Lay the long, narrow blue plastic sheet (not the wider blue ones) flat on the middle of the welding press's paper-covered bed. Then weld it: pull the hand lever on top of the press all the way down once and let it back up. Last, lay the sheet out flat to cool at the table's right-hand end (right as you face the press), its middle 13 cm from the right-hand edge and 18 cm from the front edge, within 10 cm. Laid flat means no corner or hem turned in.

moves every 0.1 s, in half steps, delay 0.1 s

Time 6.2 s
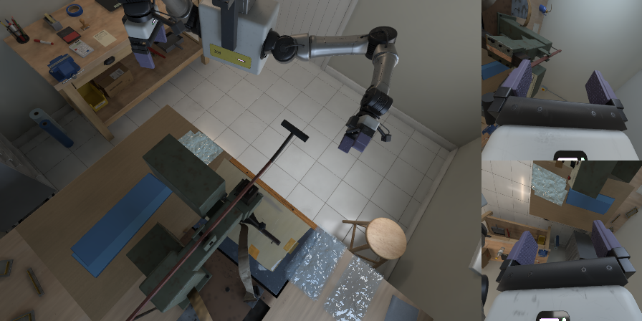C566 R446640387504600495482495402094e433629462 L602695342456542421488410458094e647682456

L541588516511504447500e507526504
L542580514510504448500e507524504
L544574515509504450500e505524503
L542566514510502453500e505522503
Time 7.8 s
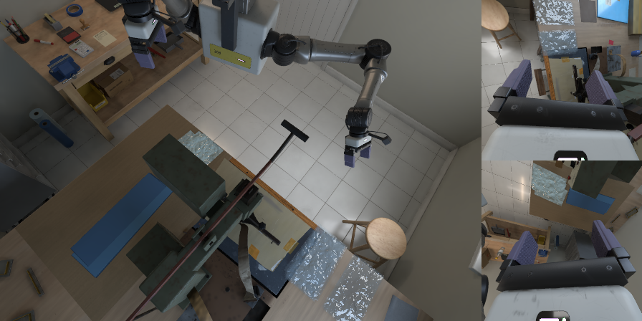C566 R446640387504600495482495402094e433629462 L630733351520572434418475448094e650697458

L506504501501498494500
hold
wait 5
L499500497
hold
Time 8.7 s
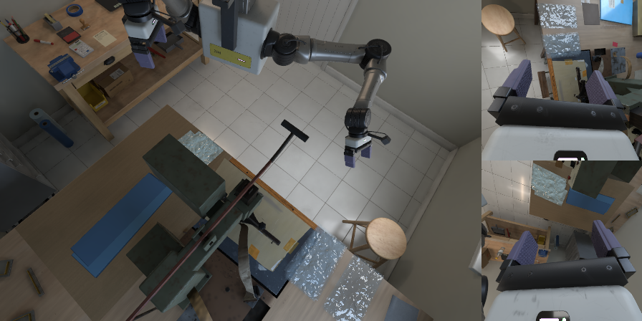C566 R446640387504600495482495402094e433629462 L631734351523572434418478448094e650697457

L500500500
hold
hold
R496506495501500498500
R488518489500500496500
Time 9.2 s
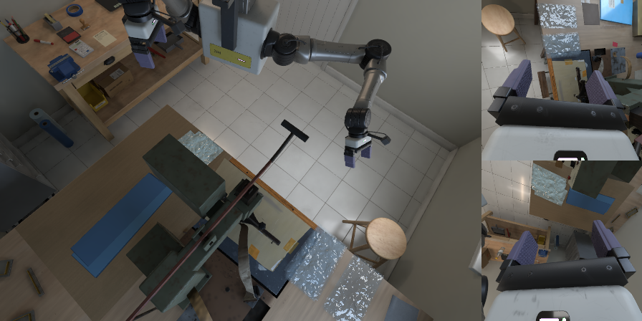C566 R446640387504600495482496402094e432629462 L631734351523572434418478448094e650697457

R481532480501500494500
R474548472501498489500e461528479
R467562465502498485500e446538474
R460574462502500483500e438544472
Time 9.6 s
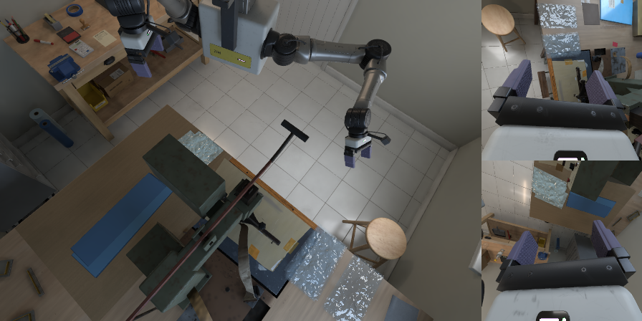C566 R443647383509599496482497402094e427632459 L631734351523572434418478448094e650697457

R458586461502500480500e432550474
R453600460501502478500e423562474 L500500500
R451610461499504477500e417572477
R449618465497504476500e415582480
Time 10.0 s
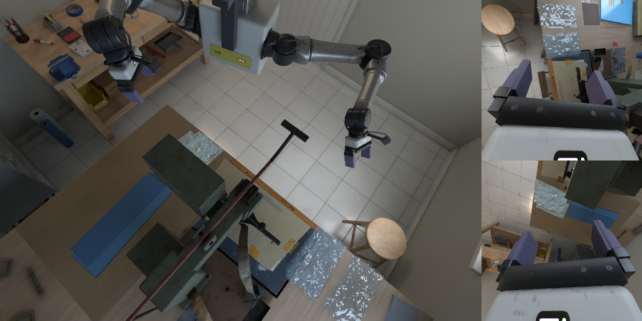C566 R433665374524597497482501402094e412643453 L631734351523572434418478448094e650697457

R446624470497506476500e415590488
R445628476498510474500e414598494
R446628482496512475500e416602506
R444628490493514476500e419608515
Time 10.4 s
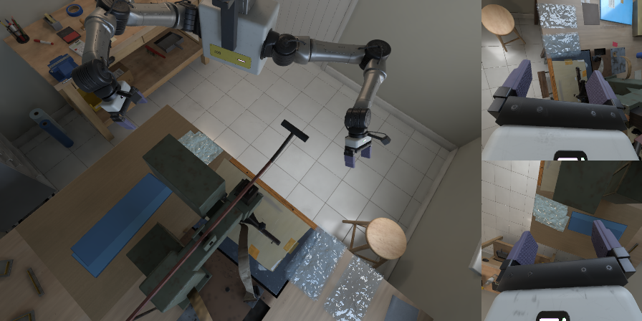C566 R422693367541591494477504403094e394663450 L631733351523572434418478448094e650697457

R444626499492516477500e425608525
R444620506493518480500e433602534
R443614512493520480500e440598542
R442606518493522484500e447592546
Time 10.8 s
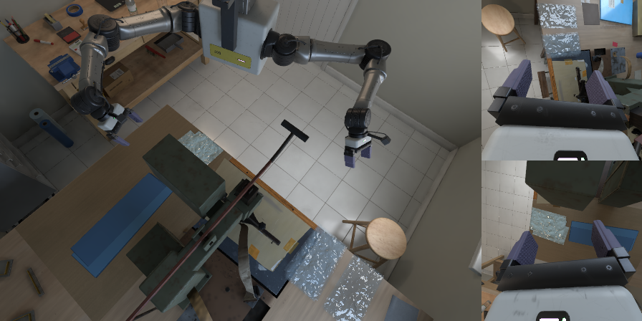C566 R409720366555582484467504406094e378686455 L631734351523572434418478448094e650697457

R444596524493522487500e454584554
R449584527492520489500e460574556
R451576527492520493500e468562553
R453566527493518496500e474552554
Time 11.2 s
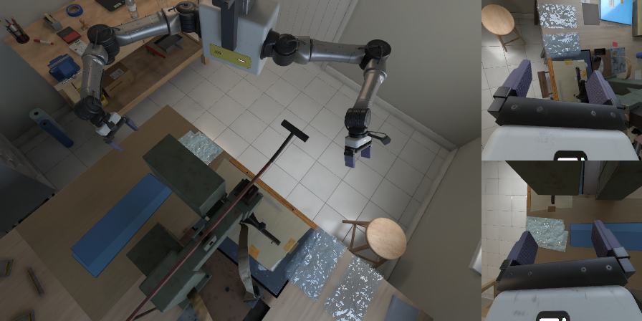C566 R396744372559574468451503413094e366708470 L631733351523572434418478448094e650697457

R458554527495516497500e480546548
R466542525495514497500e484534541
R473532519496510498500e489522533
R480522516498506499500e493516521
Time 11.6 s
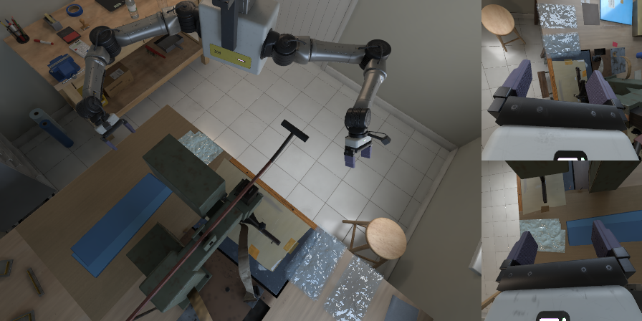C566 R388754377557571459442500419094e362715477 L631733351523572434418478448094e650697457

R488514509498504499500e496510516
Re499506506
hold
R500500500
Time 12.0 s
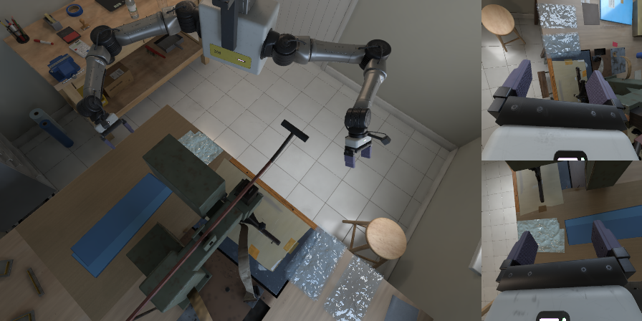C566 R385757379556570456439500421094e361718481 L631734351523572434418478448094e650697457

hold
hold
R500502500 L500502500
R500506500e500506500 L500508500e500510500
R500514500e500514500 L500514500e500520500
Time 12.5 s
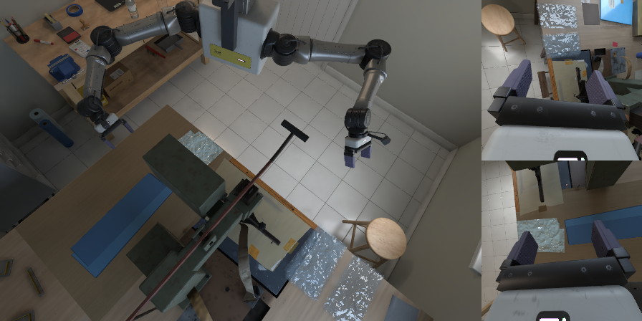C566 R385758379556570456439500421094e361718481 L631734351523572434418478448094e650697457

R500522500e500522500 L500520500e500524500
R500526500e500528500 L500526500e500528500
R500532500e500534500 L500534500e500534500
R500540500e500538500 L500540500e500538500
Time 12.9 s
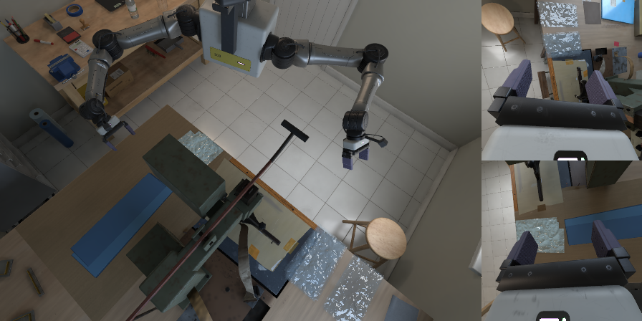C566 R385764379556570456439500421094e361724481 L631740351523572434418478448094e651704457

R500544500e501542498 L500544500e500540500
R500546500e501542498 L500546500e500538500
R500544500e500540500 L500544500e500536500
R500542500e500540500 L500542500e500538500
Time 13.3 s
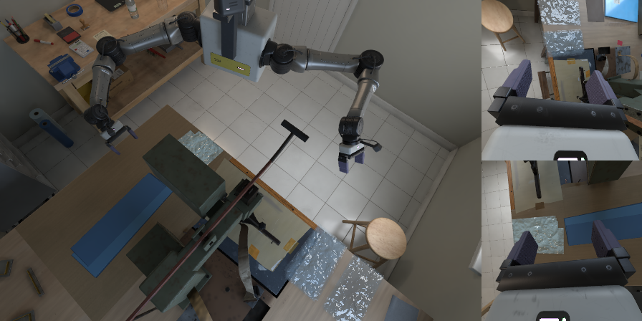C566 R385773379556570457439500421094e362731481 L631749351523572434418478448094e651711457

R500538500e500538500 L500538500e500538500
R500538500e500538500 L500538500e500538500
R500536500e500538500 L500536500e500538500
R502538501e500538500 L500538500e500538500
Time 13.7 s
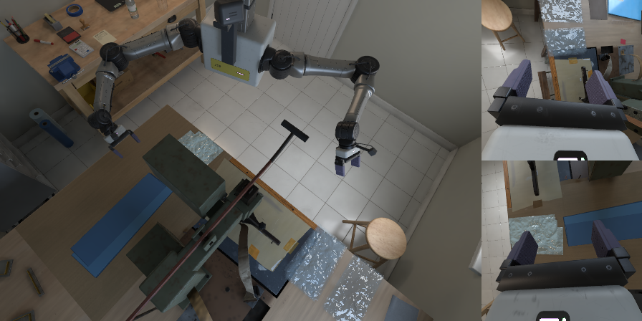C566 R385782379556570456439500421094e362740481 L631758351523572434418478448094e650719457

R502538501e500536500 L500536500e500536500
R500534500e500534500 L500532500e500534500
R498532499e500532500 L500534500e500534500
R500534500e501534498 L500536500e499536502
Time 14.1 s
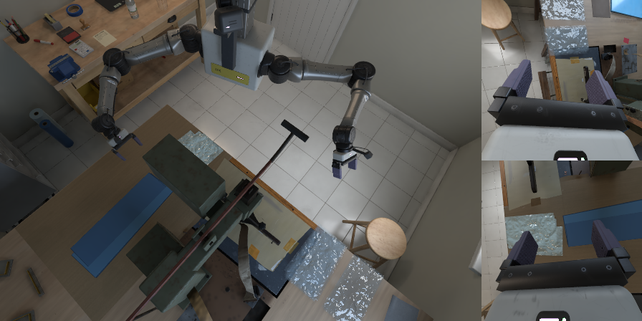C566 R385790379556570456439500421094e362748481 L631766351523572434418478448094e651727457

R500534500e500534500 L500534500e500534500
R500532500e500532500 L500530500e500532500
R500532500e500534500 L500534500e500532500
R500532500e500534500 L500534500e500534500
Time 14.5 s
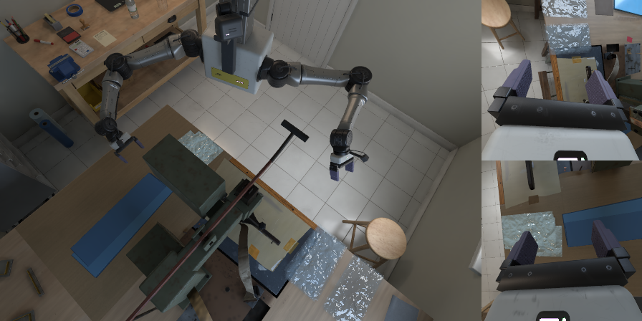C566 R385797379556570456439500421094e362755481 L631773351523572434418478448094e651735457

R500532500e500532500 L500532500e500534500
R500534500e500532500 L500534500e500532500
R500534500e500534500 L500534500e500532500
R500534500e500534500 L500532500e500534500
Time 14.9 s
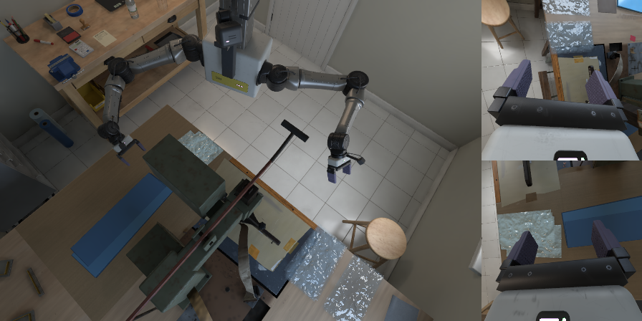C566 R385804379556570456439500421094e362762481 L631781351523572434418478448094e651742457

R500532500e500532500 L500530500e500534500
R500530500e500532500 L500530500e500532500
R500530500e500532500 L500532500e500530500
R500532500e500530500 L500532500e500532500
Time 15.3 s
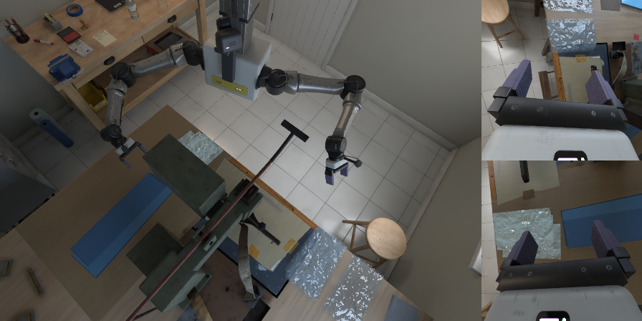C566 R385811379556570457439500421094e362770481 L631787351523572434418478448094e651749457

R500532500e500530500 L500530500e500532500
R500530500e500530500 L500530500e500530500
R500530500e500530500 L500530500e500530500
R500530500e500530500 L500530500e500530500
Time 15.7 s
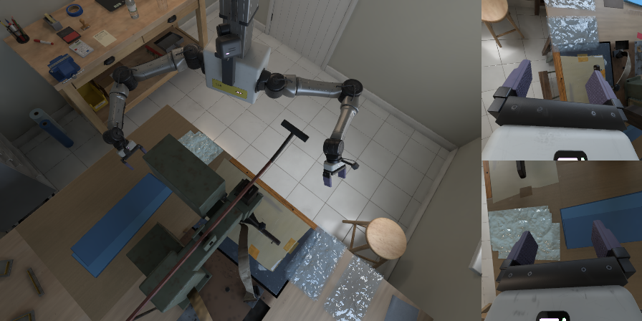C566 R385818379556570456439500421094e362776481 L631794351523572434418478448094e651756457

R500530500e500530500 L500530500e500530500
R500530500e500530500 L500530500e500530500
R500530500e500530500 L500530500e500530500
R500528500e500530500 L500530500e500530500
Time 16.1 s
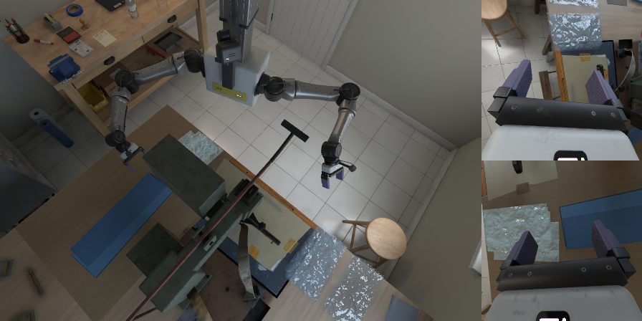C566 R385825379556570456439500421094e362783481 L631801351523572434418478448094e651763457

R500532500e500532500 L500532500e500530500
R500532500e500532500 L500530500e500530500
R500532500e500530500 L500530500e500530500
R501528498e500530500 L500530500e500530500
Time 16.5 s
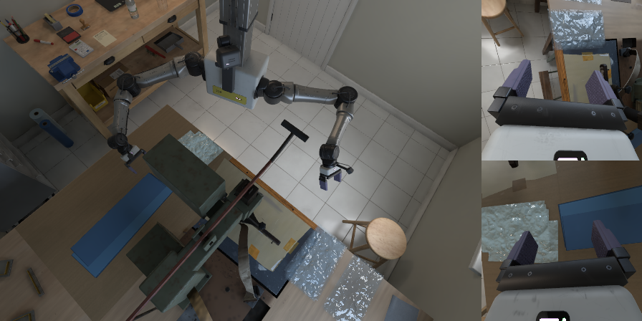C566 R385832379556570457439500421094e362790481 L631808351523572434418478448094e651769457

R500532500e500532500 L500534500e500534500
R500534500e500532500 L500534500e500534500
R500532500e500532500 L500530500e500532500
R500532500e500534500 L500532500e500532500
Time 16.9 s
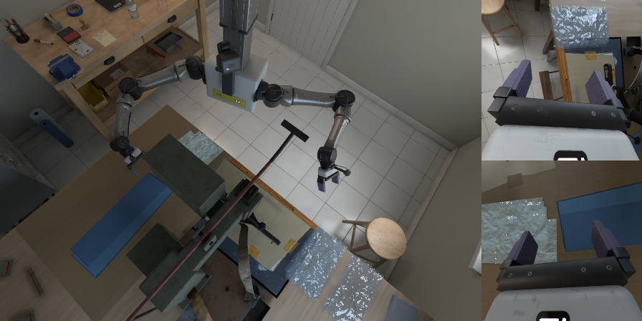C566 R385839379556570456439500421094e362797481 L631815351523572434418478448094e651776457

R500532500e500534500 L500534500e500534500
R500532500e500532500 L500532500e500534500
R500532500e500532500 L500532500e500532500
R500532500e500532500 L500532500e500532500
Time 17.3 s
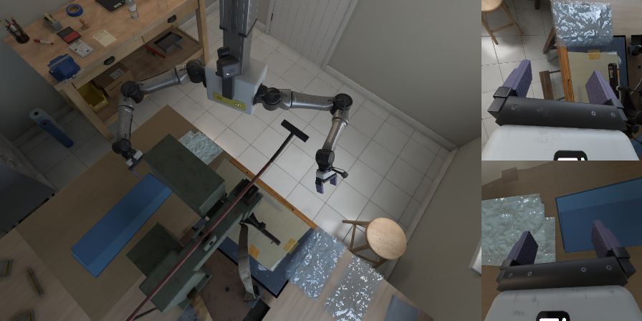C566 R385846379556570457439500421094e362804481 L631822351523572434418478448094e651784457

R500532500e500532500 L500532500e500532500
R500530500e500532500 L500530500e500532500
R500530500e500530500 L500530500e500530500
R500528500e500528500 L500528500e500530500
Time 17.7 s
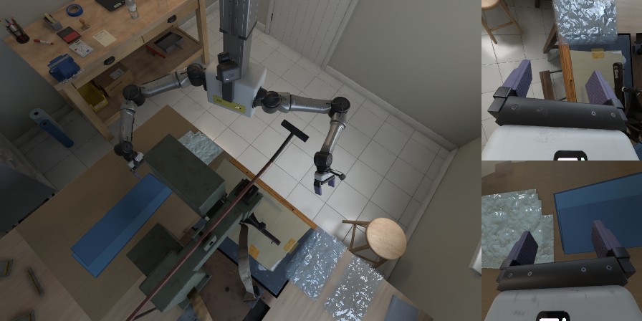C566 R385853379556570457439500421094e362811481 L631829351523572434418478448094e651791457

R500522500e500526500 L500522500e499530502
R500514500e497522501 L500514500e500526500
R500508500 L500508500
hold
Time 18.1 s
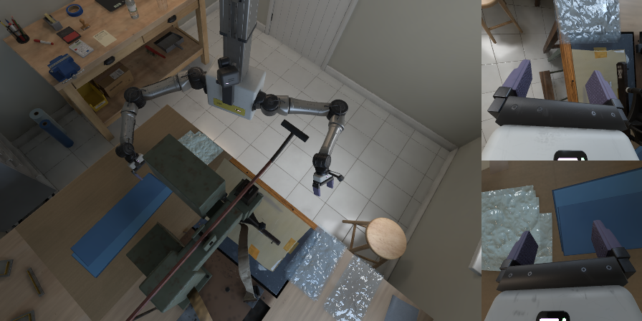C566 R385857379556570457439500421094e361817481 L631833351523572434418478448094e650798457

hold
hold
hold
hold
R500508496500500500474
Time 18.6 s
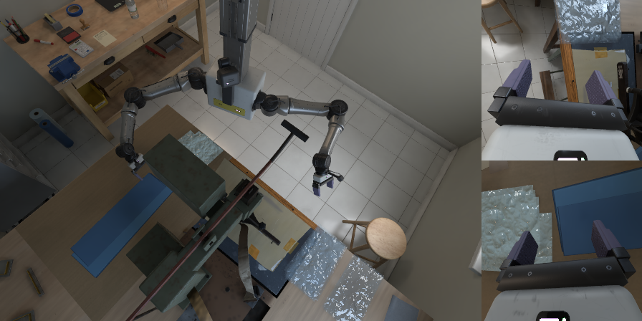C566 R385857379556570456439500421094e361817481 L631833351523572434418478448094e650797457

R500518491
R503530486
R503540479
R502552471 L500500500
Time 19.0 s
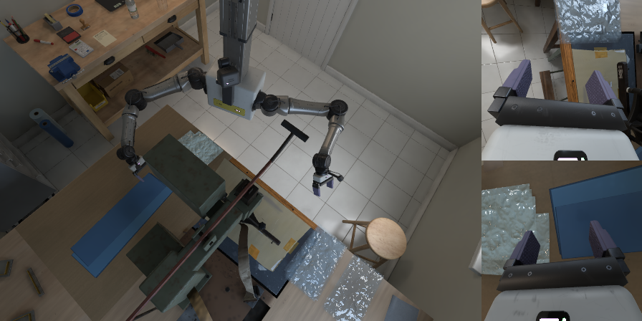C566 R385862377556570457439500421082e362819479 L631833351523572434418478448094e650797457

R501560469502502501500
R503560470
R506556473
R505550478
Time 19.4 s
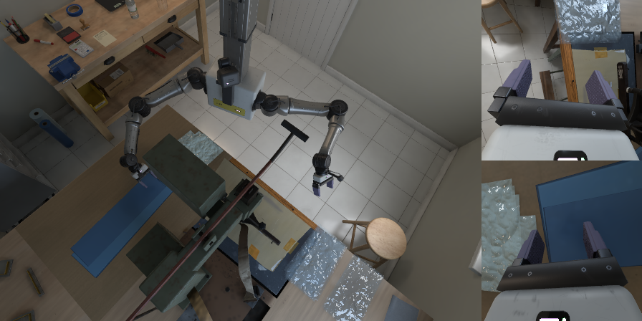C566 R386876370556571457438501421068e368827469 L631833351523572434418478448094e650797457

R504542484
R502530492
R502520496
R502520501
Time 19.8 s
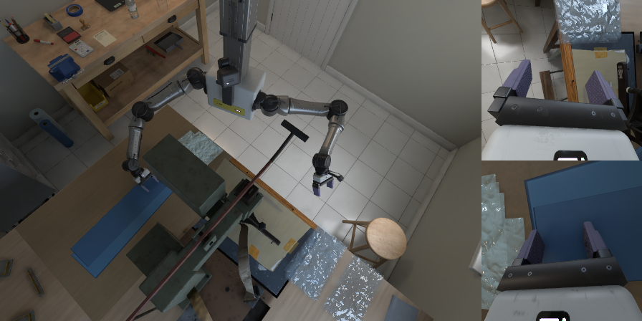C566 R386881367556570456438500421068e371830466 L631833351523572434418478448094e650797457

R503522504
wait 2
R503514504
R503508504502500501490
R503506504502500501490
R503506504502500501490
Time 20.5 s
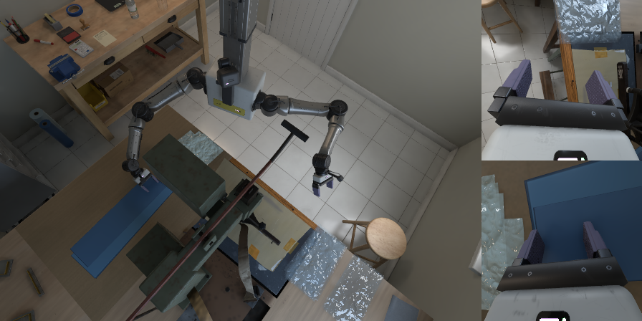C566 R386881367556571456438500421068e371830466 L631833351523572434418478448094e650797457

R503506504502500501490
R503506504500500500490
R503506504500500500490
R503506504502500501490
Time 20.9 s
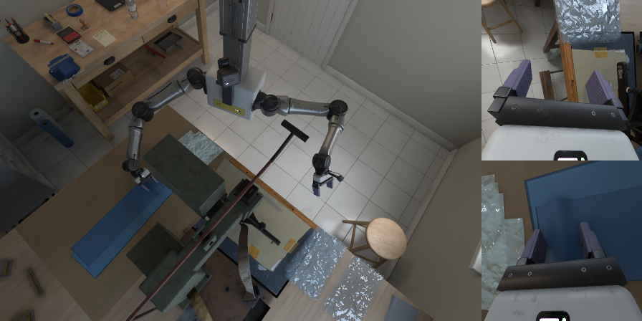C566 R386881367555571456438500421058e371830466 L631833351523572434418478448094e650797457

R501506503502500501490
R501506503500500500490
R501506503500500500490
R501506503502500501490
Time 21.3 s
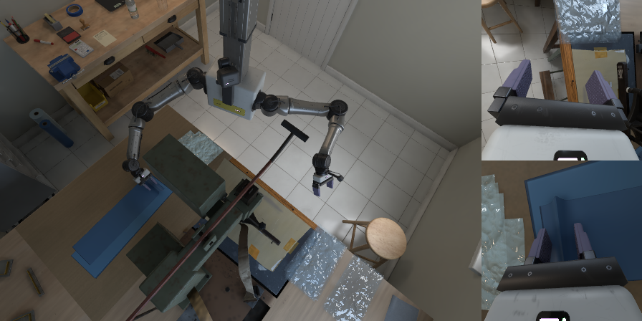C566 R387881367555571456438500422039e371830466 L631833351523572434418478448094e650797457

R501506503502500501490
R501506503500500500490
R501506503500500500490
R503506504502500501490
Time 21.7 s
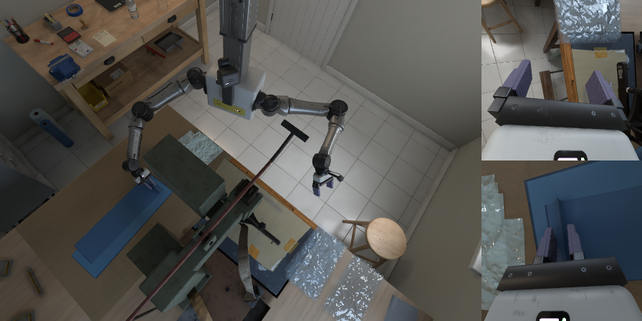C566 R386881367555571456438500422020e371830466 L631833351523572434418478448094e650797457

R503506504502500501492
R501506503500498500495
hold
hold
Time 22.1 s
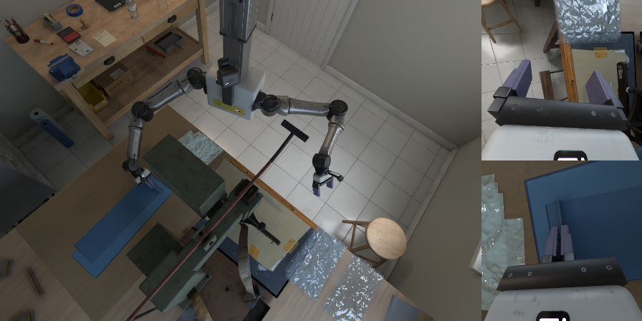C566 R386881367556571456438499421002e371830466 L631833351523572434418478448094e650797457

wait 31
R503506504
R504502505
R505496507
R508486511
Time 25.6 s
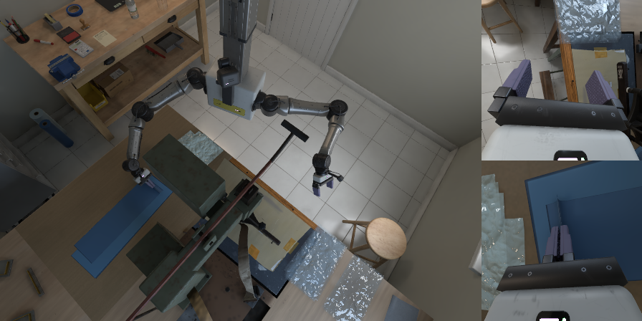C566 R387881367555571456438499421002e371830467 L631833351523572434418478448094e650797457

R511474513
R514464517
R515460522
R521458528
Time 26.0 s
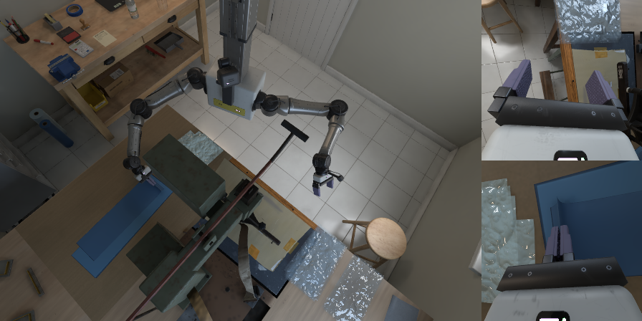C566 R389876370555571456438500421002e368827470 L631833351523572434418478448094e650797457

R526456532e478466531
R529456539
R532456541
R530464537
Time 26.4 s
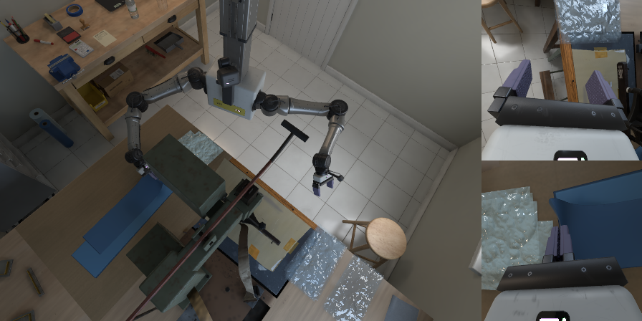C566 R394867377555571456438499421002e363821478 L631833351523572434418478448094e650797457

R524470531
R518478521
R511486513
R505494507
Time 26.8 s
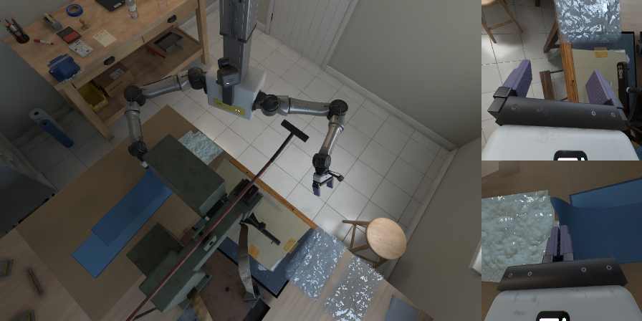C566 R400860384555571456438499421002e360817484 L631833351523572434418478448094e650797457

hold
R500500500
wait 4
R498500499
hold
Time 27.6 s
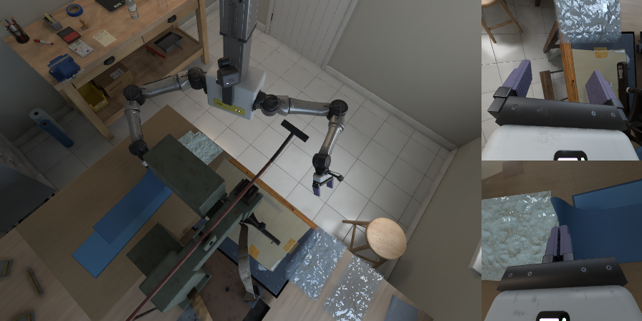C566 R401859385555571456438500421002e360817485 L631833351523572434418478448094e650797457

hold
hold
B497501501
B485505502
R504502502 B469510504
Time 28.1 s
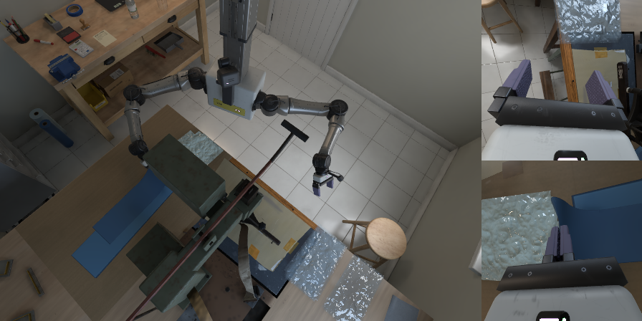C566 R401859385555571456439500421002e360817485 L631833351523572434418478448094e651797458

B457514506
B454516507
B459514507
B471510505
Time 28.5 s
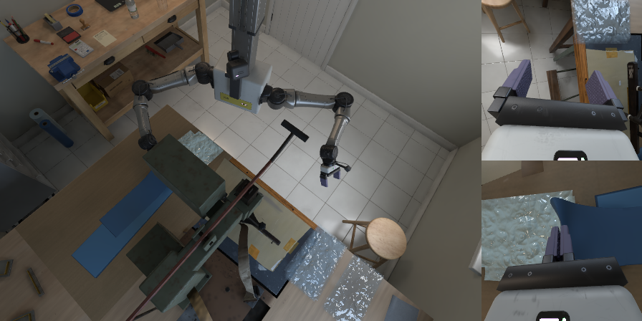C566 R415860397556571458440500420002e372817495 L646834367524572435419479446094e663797473

B487505502
hold
hold
hold
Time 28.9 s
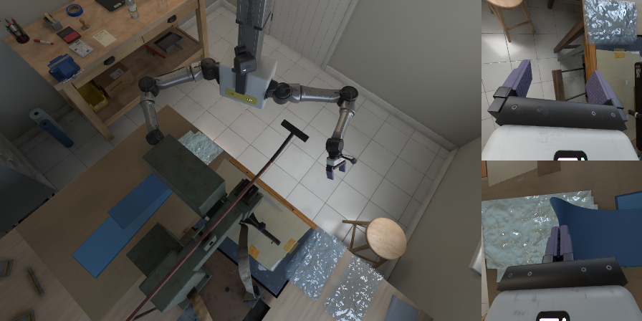C566 R421860402557571458440500420002e377817501 L652833375525572435419478446094e668797481

hold
hold
hold
hold
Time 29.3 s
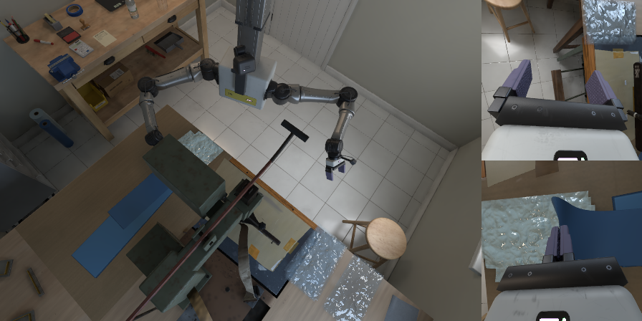C566 R420859402557571458441500420002e377817500 L652833374525572435419478446094e668797481

hold
hold
R509500505500502500500
R518500508500504500500
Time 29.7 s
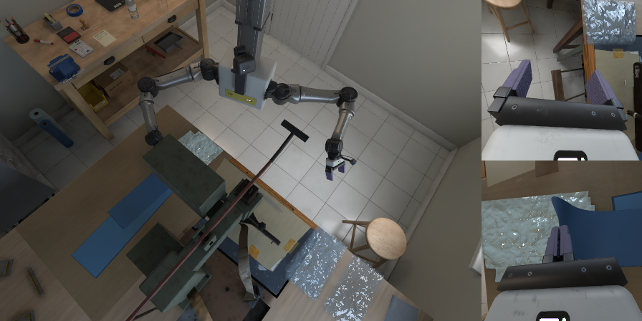C566 R420859402557571458441500420002e377817500 L652833374525572435419478446094e668797481

R533500514500508500500
R549500518500510500500
R564498521500512500500
R574500523501514498500
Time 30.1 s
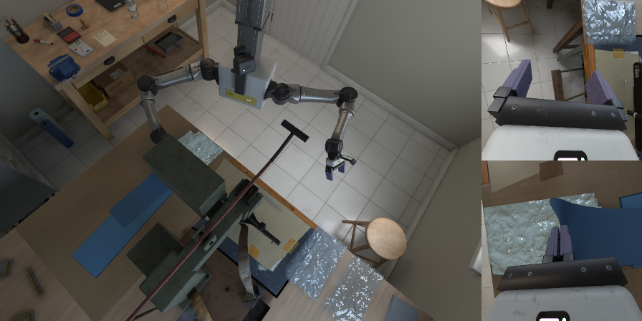C566 R427859404554571455436500423002e376815502 L652833374525572435419478446094e668797481

R580500521501516498500
R584498517500518500500
R587498512500520500500
R587500507500520500500
